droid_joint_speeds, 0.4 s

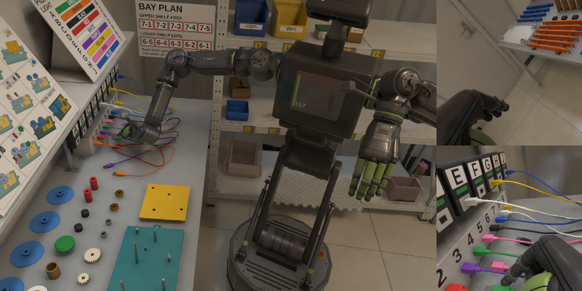R joints 41 80 -80 86 -144 93 17, 268 -710 44, 22 -72 -66, -93 -36 8, 2, tips 15 34 125, 17 57 126, 7 45 63, -10 42 56, -22 41 51. L joints 103 49 -70 116 76 -98 63, 460 177 372, 0 0 -100, -100 0 0, 96, tips 15 12 123, 21 -106 124, 4 -106 125, -13 -107 122, -28 -104 102. Torso joints 457. Base. Camera 1153 124 889, -73 -32 -60, -44 90 6

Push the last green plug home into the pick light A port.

[0.29, -0.07, 0.22, 0.19, -0.06, 0.50, -0.22, 1.00, 0.005, 0.028, -0.013, 0.006, -0.025, -0.015, 0.000, 0.000, 0.000, 0.000, 0.000, 0.000, 0.000, 0.000, 0.000, 0.00, -0.01, 0.00, -0.01, 0.00, 0.00, 0.00, 0.00, 0.000, 0.000, 0.000, 0.000, 0.000, 0.000, 0.000, 0.000, 0.000, 0.000, 0.000, 0.000, 0.000, 0.000, 0.000, 0.000, 0.000, 0.000, 0.000]
